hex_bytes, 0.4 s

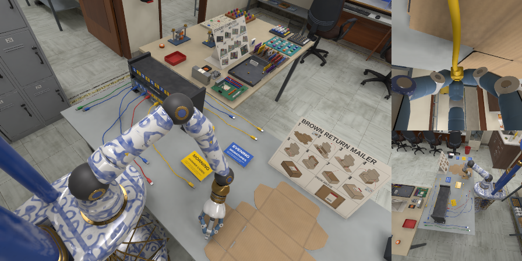R 124 896 217, -17 77 -61, 72 -33 -61, 6, tips 0 -13 145, 12 7 146, -4 2 146. Base. Camera 944, 6 77 64, 100 -8 0

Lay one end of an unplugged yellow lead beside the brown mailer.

6BE68F9C489A7998E6FFF8007D881E8268198267C6824839800800800
